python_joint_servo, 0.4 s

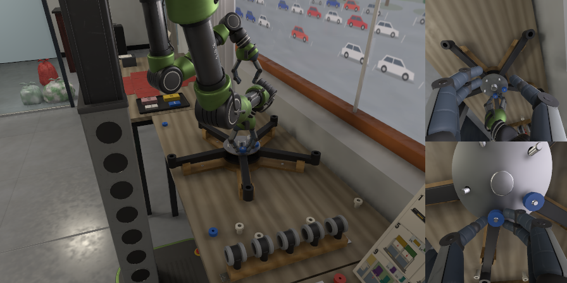R joints -42 13 72 31 -111 51, 346 92 97, -1 0 -100, 100 -8 -1, 25, tips 0 -23 146, 12 20 146, -12 18 146. L joints 21 -4 125 30 -92 138, 448 300 292, 0 0 -100, 86 -51 0, 47, tips 0 32 146, 12 -31 146, -12 -32 146. Torso joints 728. Base. Camera -81 -875 740, 26 83 -50, 95 -32 -3
right.servo_j([-0.738, 0.219, 1.251, 0.533, -1.942, 0.895])
right.gripper.move(0.025)
right.move_thumb(0.000, -0.023, 0.146)
right.move_index(0.012, 0.020, 0.146)
right.move_middle(-0.012, 0.018, 0.146)
left.servo_j([0.359, -0.068, 2.178, 0.524, -1.614, 2.408])
left.gripper.move(0.047)
left.move_thumb(0.000, 0.032, 0.146)
left.move_index(0.012, -0.031, 0.146)
left.move_middle(-0.012, -0.032, 0.146)
torso.move(0.728)
base.move(0.000, 0.000, 0.000)

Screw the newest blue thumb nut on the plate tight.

right.servo_j([-0.737, 0.216, 1.255, 0.539, -1.930, 0.915])
right.gripper.move(0.002)
right.move_thumb(0.000, 0.013, 0.127)
right.move_index(0.012, -0.007, 0.134)
right.move_middle(-0.012, -0.007, 0.135)
